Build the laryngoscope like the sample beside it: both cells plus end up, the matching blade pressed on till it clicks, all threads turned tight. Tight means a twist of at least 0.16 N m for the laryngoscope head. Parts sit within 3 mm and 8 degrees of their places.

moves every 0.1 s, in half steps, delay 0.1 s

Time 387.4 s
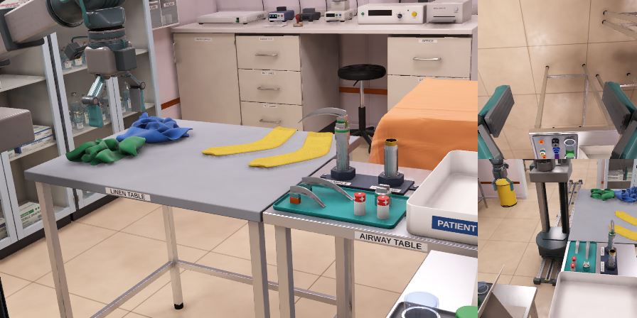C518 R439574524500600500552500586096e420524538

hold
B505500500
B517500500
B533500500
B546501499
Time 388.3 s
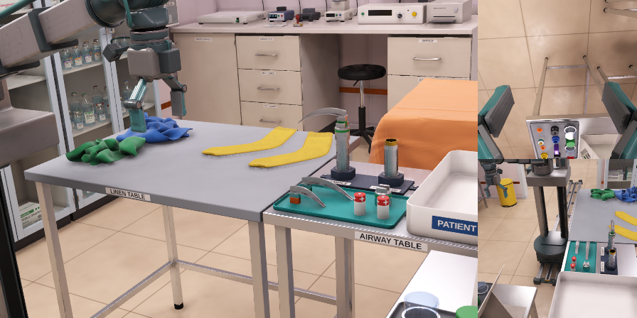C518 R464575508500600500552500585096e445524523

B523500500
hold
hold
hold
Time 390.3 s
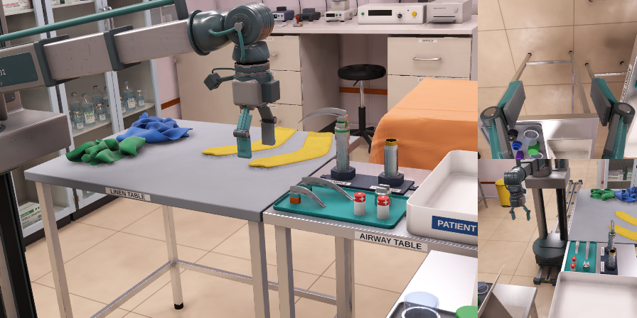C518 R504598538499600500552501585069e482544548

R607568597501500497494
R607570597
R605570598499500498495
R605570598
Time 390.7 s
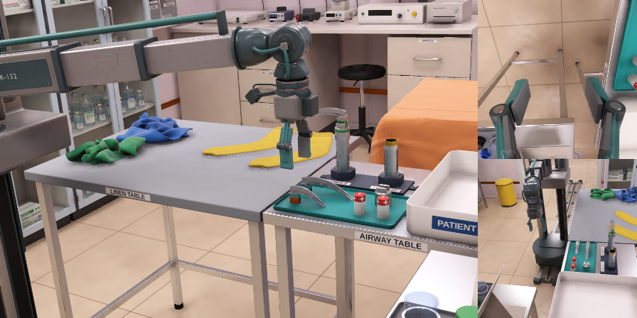C518 R523610555500600500552500585059e499555562

R605568598500500500494
R605570598
R605570596502500499494
R598570592
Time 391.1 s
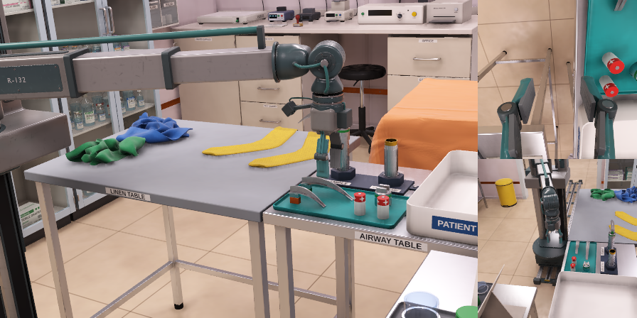C518 R541622572500600499552501585048e517566577

R589566583
R568558562
R544546541
R521528521
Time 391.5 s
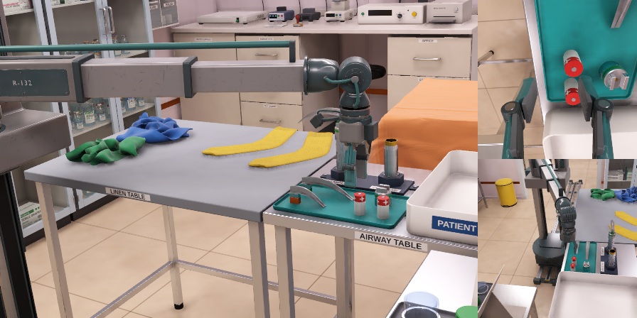C518 R555633584500600500552500585048e530575587

hold
hold
R500500500
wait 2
R501506506
R500510513
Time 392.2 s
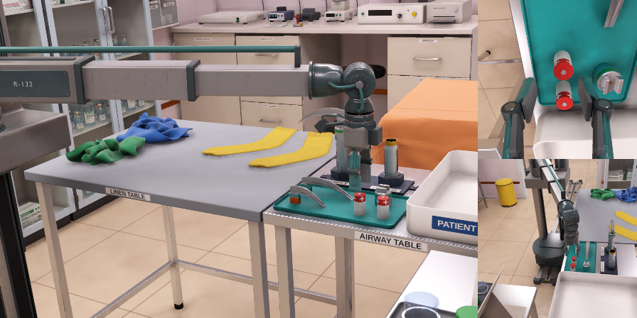C518 R556635585500600500552500585048e531577588

R501518515
R501518511
R501514506
hold
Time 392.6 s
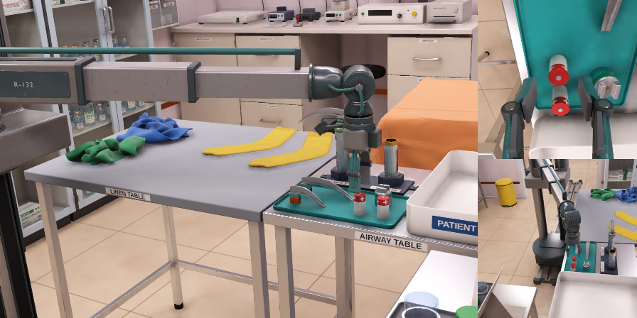C518 R556637587500600500552500585048e531579590

hold
hold
hold
R499512498
R499520498
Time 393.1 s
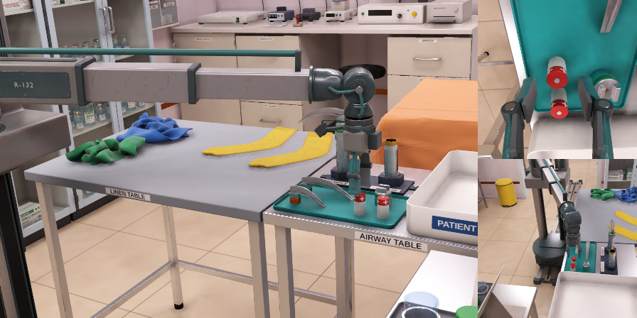C518 R556638588500600500552500585048e531580591

R499528498
R500526500500500500467
R500518500
hold
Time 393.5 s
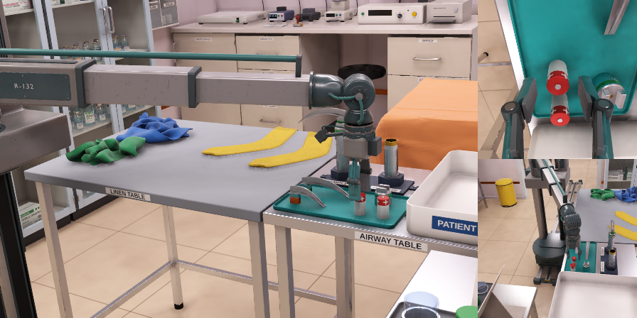C518 R556642587500600500552500585047e531584590

R500502500
hold
hold
hold
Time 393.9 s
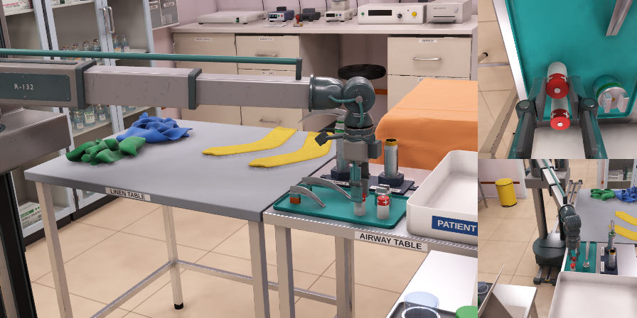C518 R556643587500600500552500585025e531584590

hold
R501480502
R504454507
R512422521
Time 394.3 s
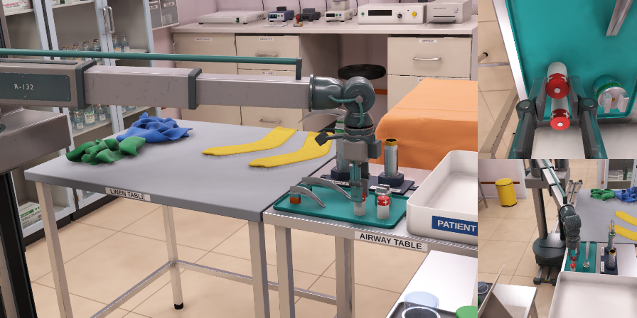C518 R556642588500600500552500585025e531581591

R523402538
R539402561
R550410580
R558426592
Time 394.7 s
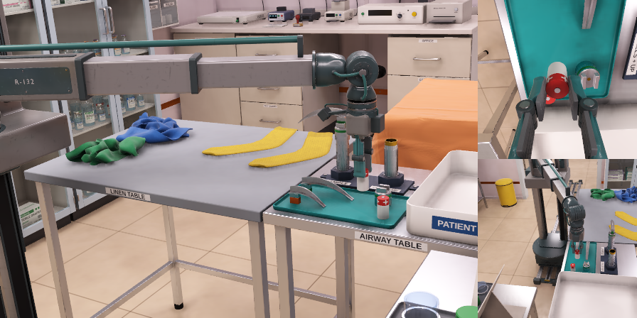C518 R560626595500600500552500585025e536567599

R562436601
R563440603
R564444604
R564452604
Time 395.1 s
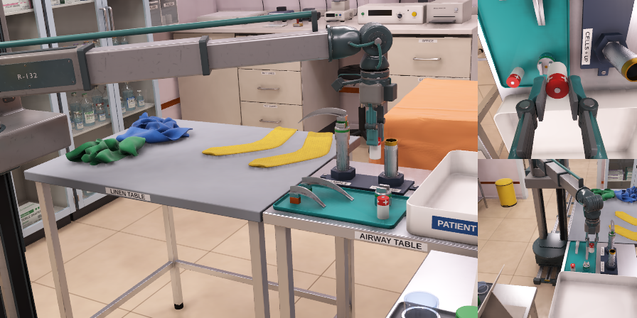C518 R571614612500600500552500585025e547557614

R562464601
R549488578
R532510551
R517518525
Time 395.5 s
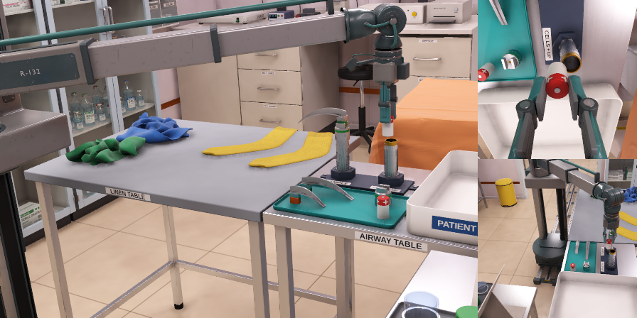C518 R581609628500600500552500585025e557554628

hold
hold
hold
hold
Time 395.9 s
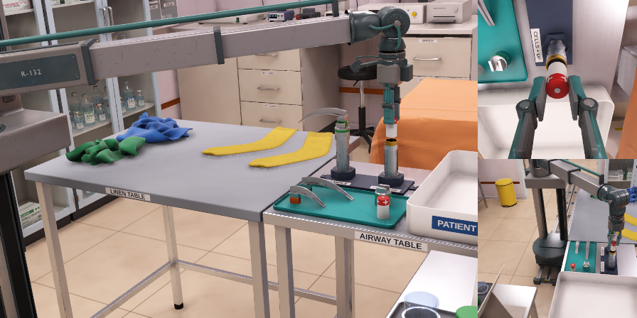C518 R582611630500600500552500585025e557555629

R499502498
R499506498
R499510498
R500512500
R500512500
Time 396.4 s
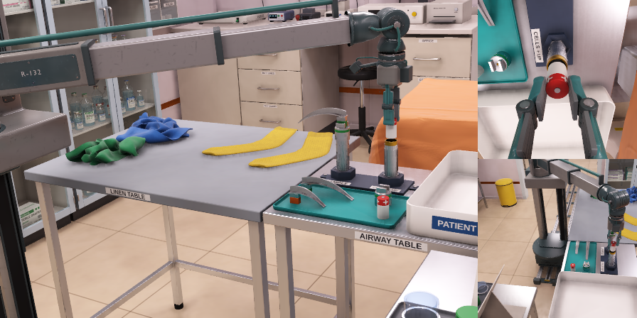C518 R582612630500600500552500585025e557557628

R500512500
R500512500
R500512500
R500514500
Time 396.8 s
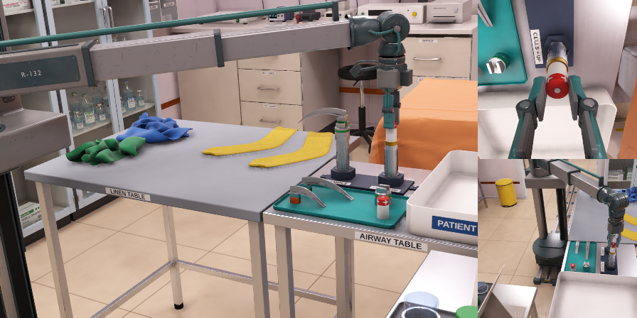C518 R582614630500600500552500585025e557559628

R500514500
R500514500
R500512500
R500512500
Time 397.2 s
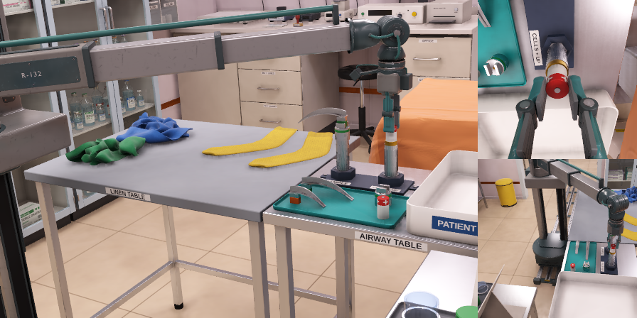C518 R582617630500600500552500585025e557561628

R500512500
R500514500
R500514500
R500512500
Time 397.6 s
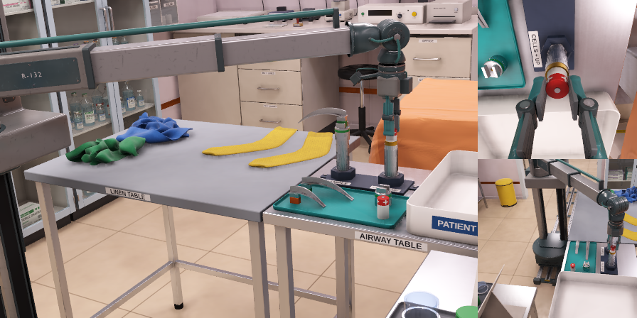C518 R582619630500600500552500585025e557563628

R500512500
R500512500
R500512500
R500510500500500500519
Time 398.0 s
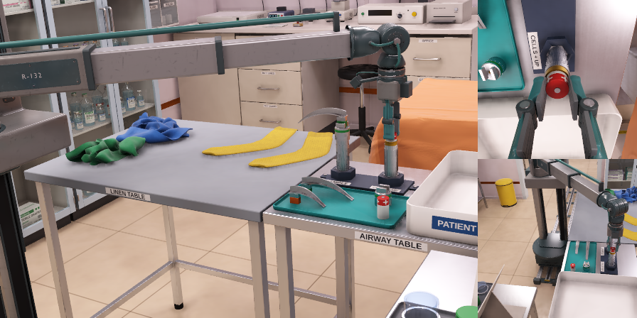C518 R582621630500600500552500585025e557565628

hold
hold
hold
hold
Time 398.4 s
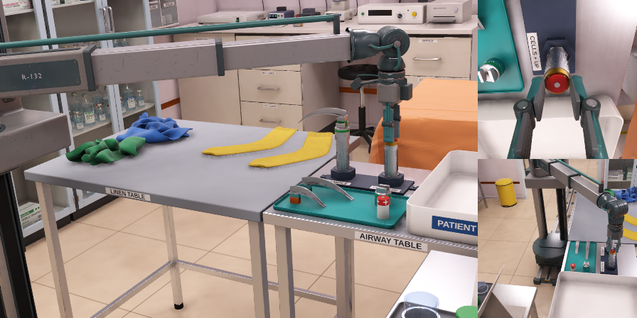C518 R582622630500600500552500585039e557566628

hold
hold
hold
hold
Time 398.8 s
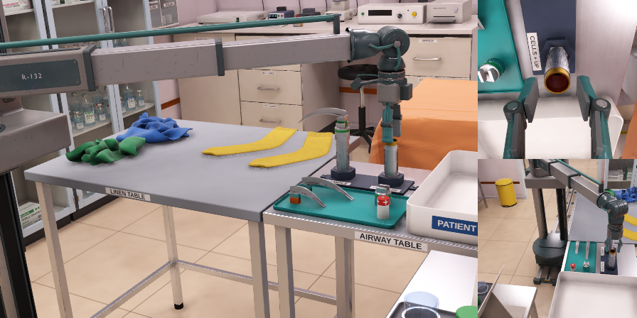C518 R582622630500600500552500585044e557566628

R497480495
R493464481
R484462445
R472480407500500500503
R465514377500500500503
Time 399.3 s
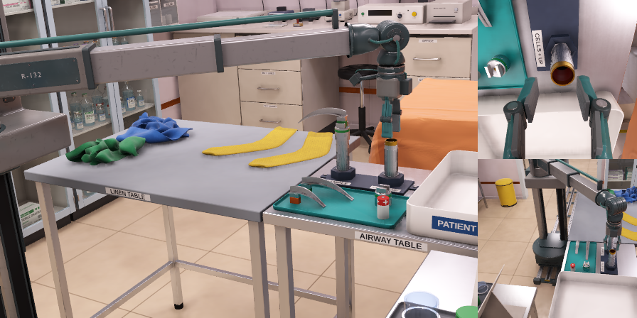C518 R581617625500600500552500585044e555561621

R459542366
R458562363
R458568365
R462570372
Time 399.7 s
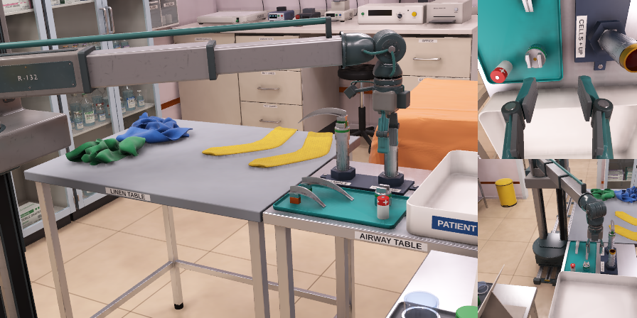C518 R574624602500600500552500585047e548569600

R466568385
R475558412
R483546442
R490528471
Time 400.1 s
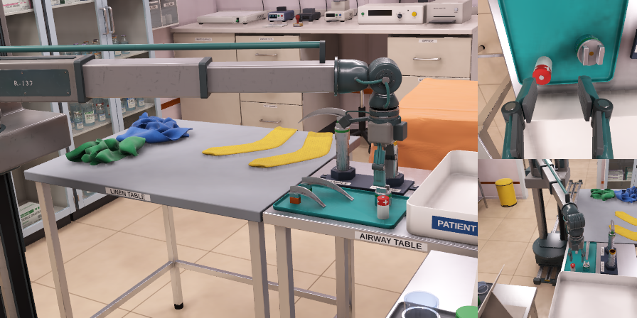C518 R568636583500600500552499585047e543578585

R497512488
hold
hold
hold
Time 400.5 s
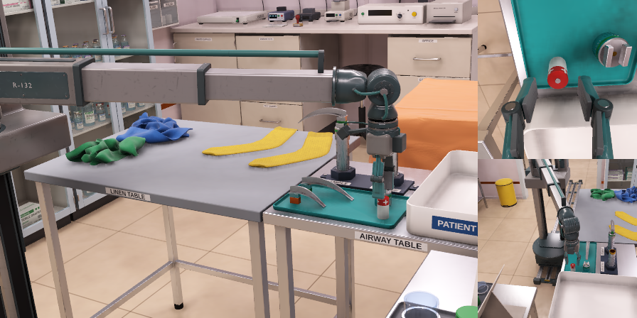C518 R567638580500600500552500585047e543580584

R501510502
R500520500
R500526500
R500526500500500500468
R500518500
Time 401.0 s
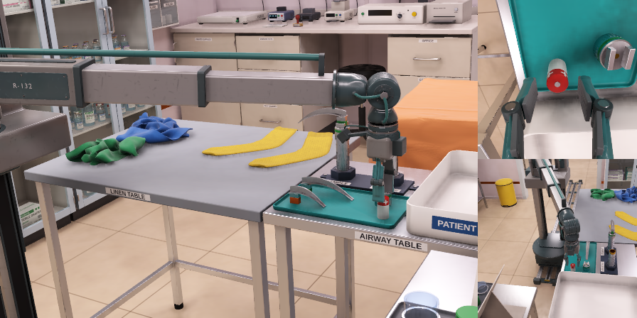C518 R567641581500600500552500585047e543583584

hold
hold
R500500500
hold
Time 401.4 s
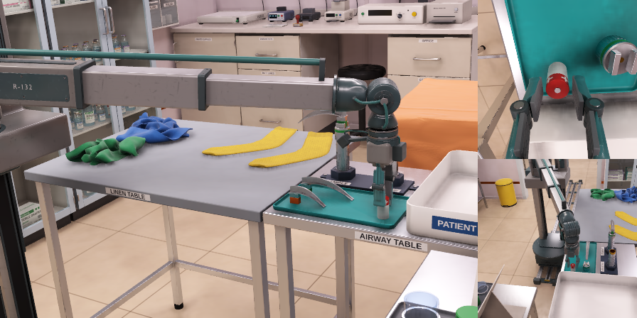C518 R567643581500600500552500585026e543584584

hold
hold
hold
R500482500
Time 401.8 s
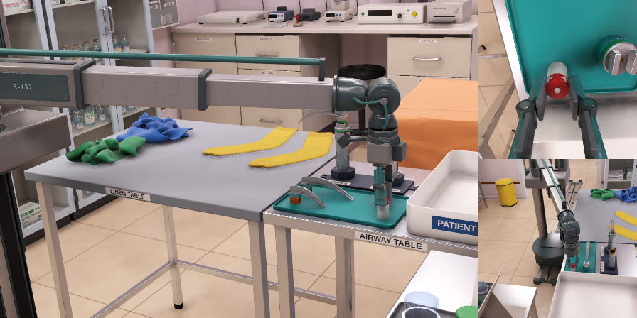C518 R567643581500600500552500585025e543584584

R501460502
R502426508
R504406518
R510398539
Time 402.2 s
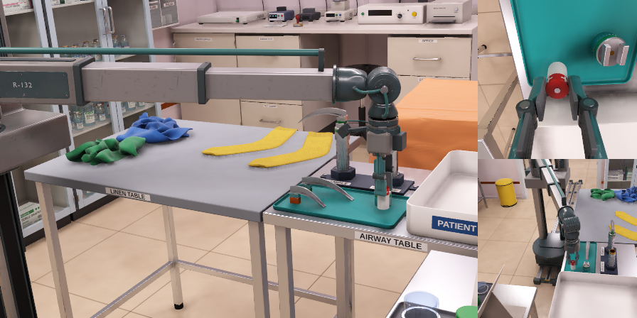C518 R568633582500600500552500585025e543575585

R519404562
R526422585
R530438599
R533450609
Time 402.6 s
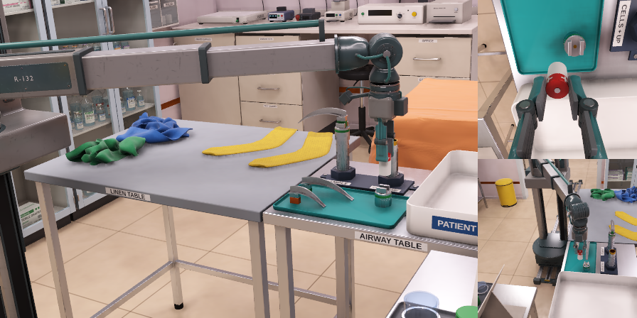C518 R572618595500600500552500585025e547562597

R532456611
R533460613
R533462613
R534470610
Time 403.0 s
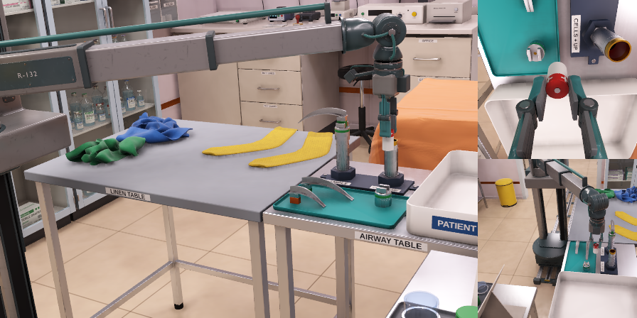C518 R577611614500600500552500585025e552555614

R530484603
R523504580
R516520550
R507520523
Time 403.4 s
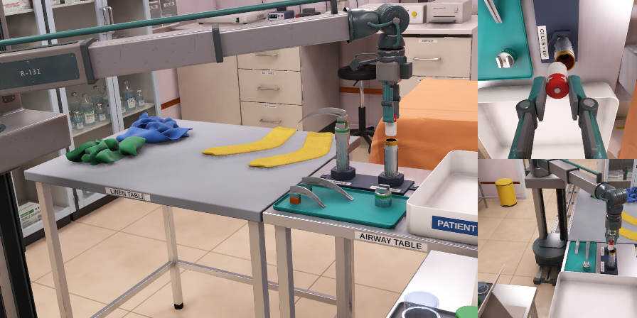C518 R582610629500600500552500585025e557554628

hold
hold
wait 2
R500504500
R500508500
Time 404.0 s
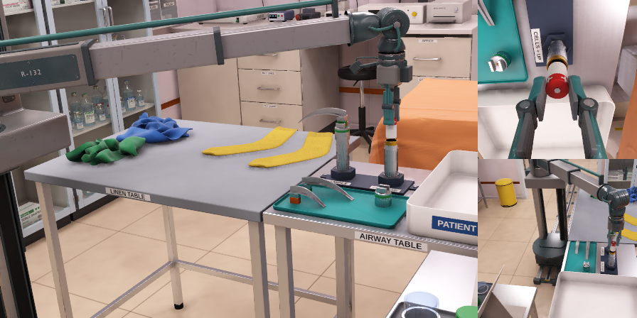C518 R582612630500600500552500585025e557556629

R500512500
R500514500
R500514500
R500514500
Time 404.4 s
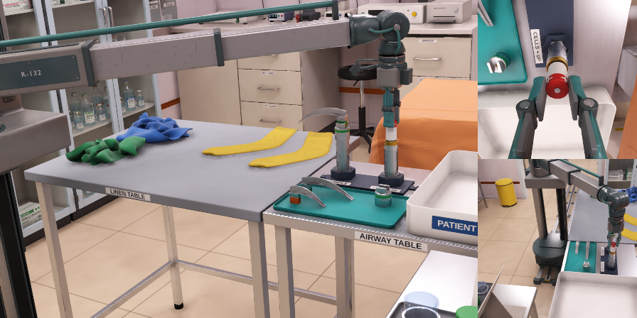C518 R582614630500600500552500585025e557558629

R500514500
R500514500
R500514500
R500514500
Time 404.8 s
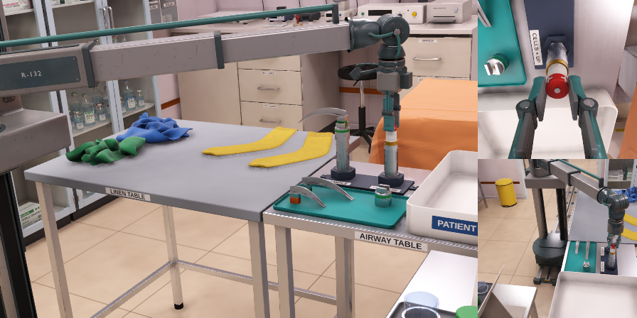C518 R582616630500600500552500585025e557560629

R500514500
R500514500
R500512500
R500512500
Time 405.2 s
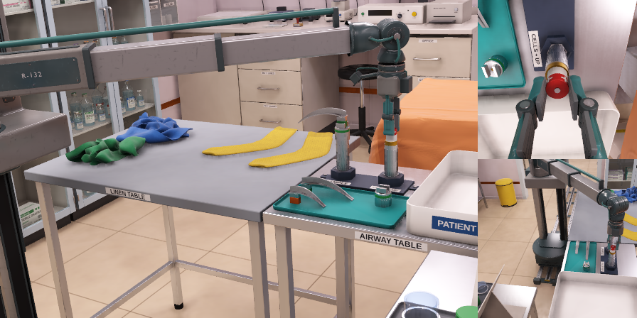C518 R582619630500600500552500585025e557563629

R500512500
R500514500
R500514500
R500512500500500500519
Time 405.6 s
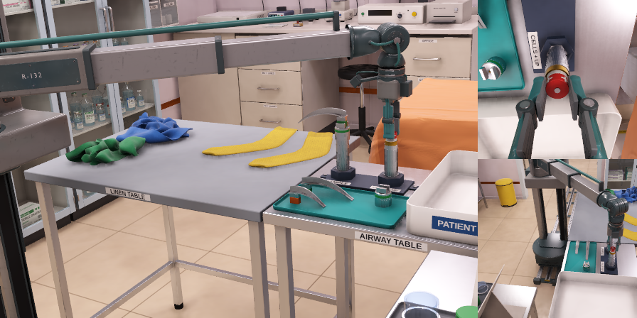C518 R582621630500600500552500585025e557565629

R500508500
hold
hold
hold
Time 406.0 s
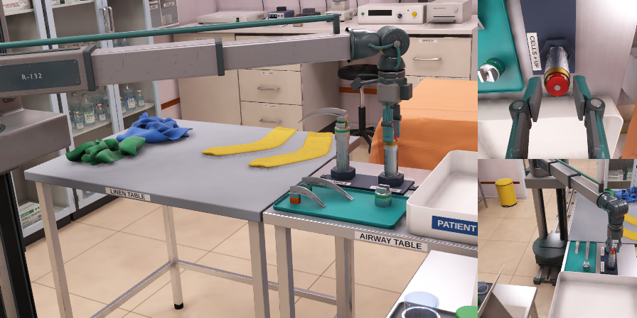C518 R582622630500600500552500585044e557566629

hold
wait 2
R498484496500486500500
R496466493500470500500
R491452478500450500500
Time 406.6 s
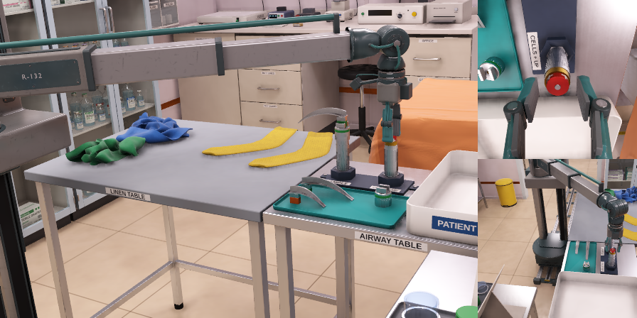C518 R582620630500600500546500589044e557564628

R485454460500434500506
R477470440500424500500
R472492425500418500512
R469514413500416500500
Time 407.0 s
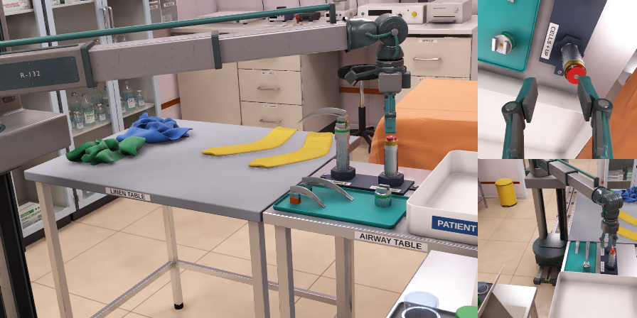C518 R579614621500600500506500600056e554558620

R467532405500416500504
R467550409500418500500
R471566418498424501500
R476584438498448501500
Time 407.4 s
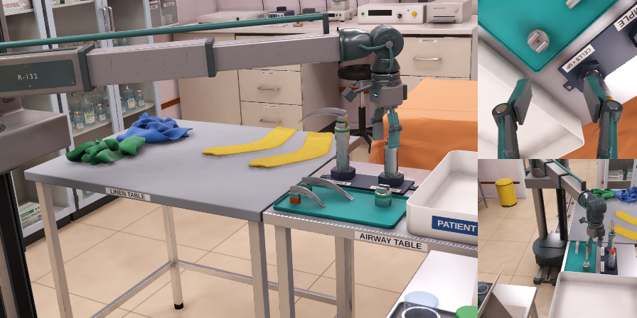C518 R573622605500600501458500591060e548565606

R484594454
R490588474500492500500
R496566487
R498538496
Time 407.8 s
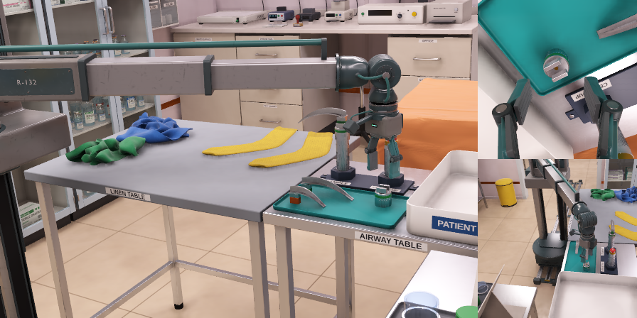C518 R571637599500600500447500585060e546578601

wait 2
R500500500
hold
R500502500
R500516500
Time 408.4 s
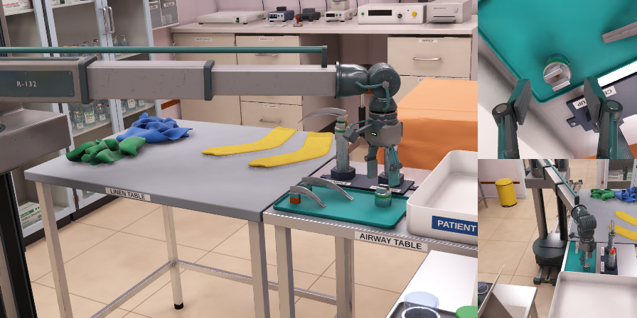C518 R571638599500600500447500585060e546580601

R500530500
R501544497
R501548497
R500546500
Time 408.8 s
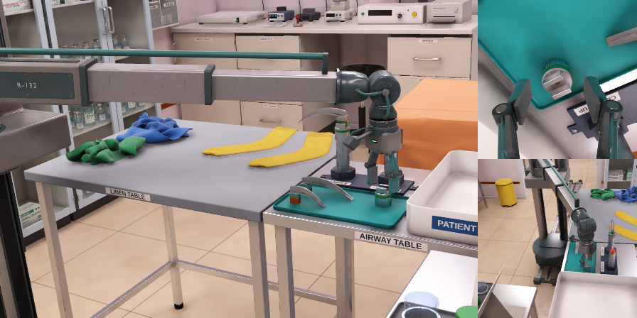C518 R571645599500600500447500585060e546586600

R500538500500500500466
R500528500
hold
hold
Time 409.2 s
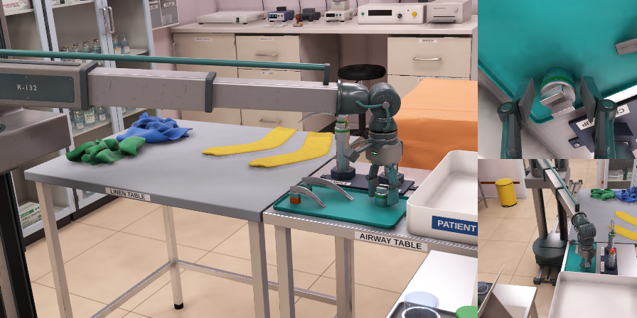C518 R571650599500600500447500585041e546591600

hold
hold
hold
hold
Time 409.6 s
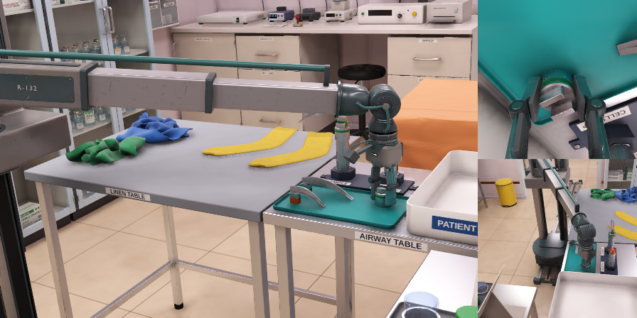C518 R571650599500600500447500585036e546591600

R500480500500492500500
R500456500500482500500
R500424500500468500500
R499400503500456500500
R503384512500448500500
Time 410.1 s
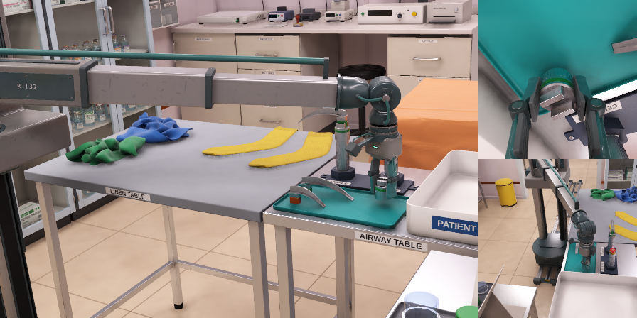C518 R571642599500600500437500578036e546581600

R508380525500442500500
R517392549500438500500
R526408572500436500500
R533430595500438500500
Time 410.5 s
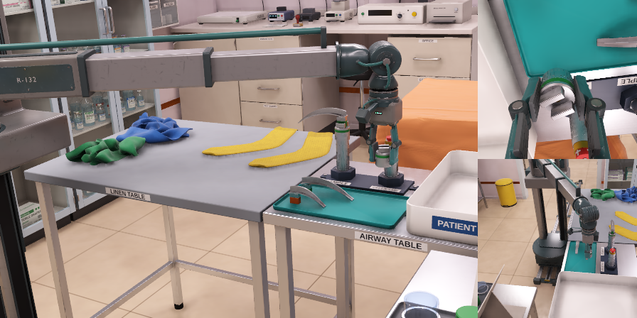C518 R573622604500600500414500552036e548564607

R538450606500440500500
R537472609500442500500
R536488601500446500500
R526508576500464500500
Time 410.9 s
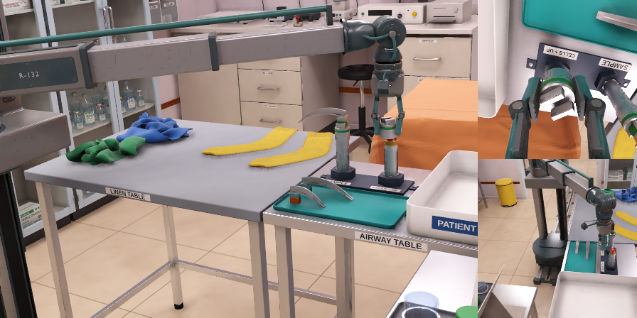C518 R579614622500600500402500518036e555558623

R517522548500482500500
R508522521
R504514507
hold
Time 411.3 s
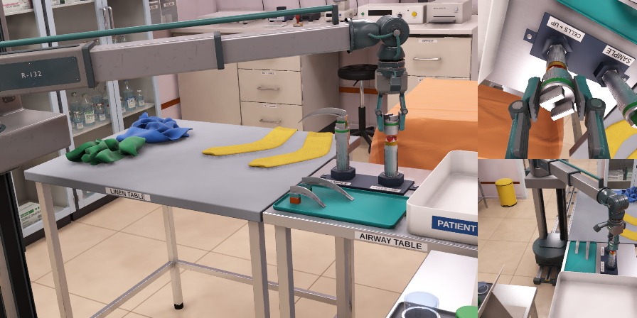C518 R582617630500600500400500505036e557561629

hold
hold
R499504498
R499510498
R499514498
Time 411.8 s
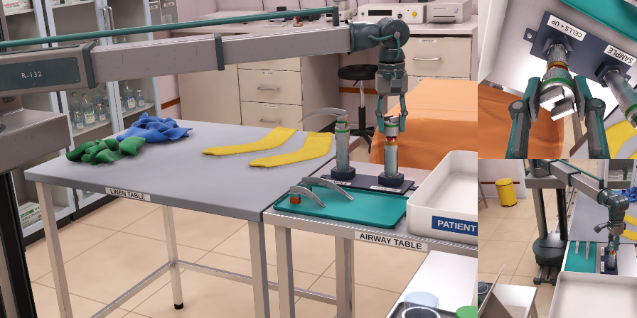C518 R582617630500600500400500506036e557561629

R500516500
R500516500
R500514500500502500500
R500512500500512500500
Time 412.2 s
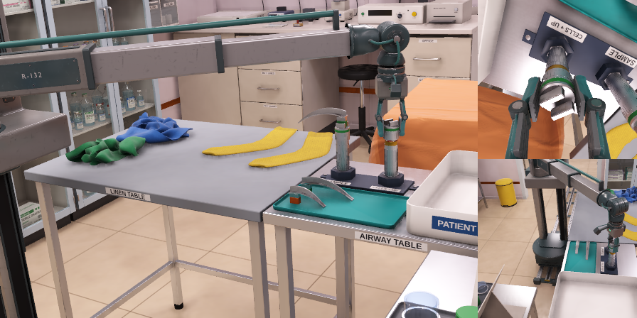C518 R582620630500600500400500506036e557564629

R500508500500528500500
R500504500500562500500
R500502500500594500500
R500500500500614500500
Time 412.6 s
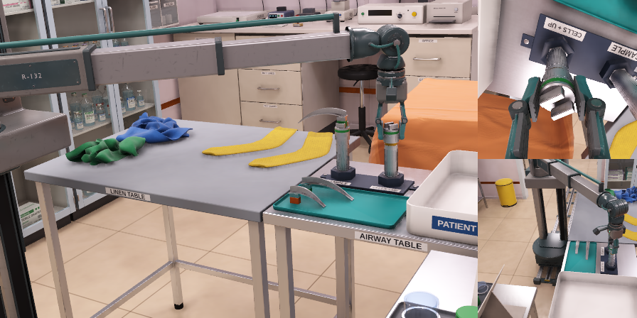C518 R582622630500600500404500528036e557565629

R500500500500618500500
R500500500500604500500
R500500500500582500500
R500502500500552500500
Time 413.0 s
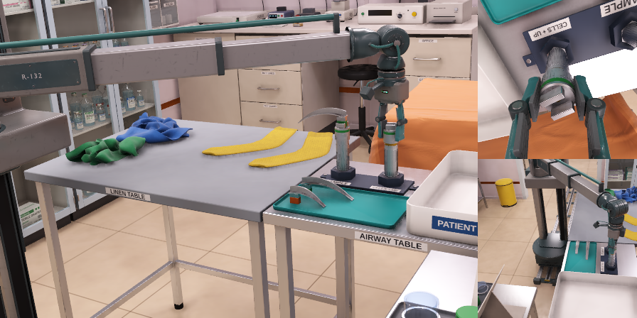C518 R582622630500600500442500581036e557565629

R500504500500526500500
hold
hold
hold
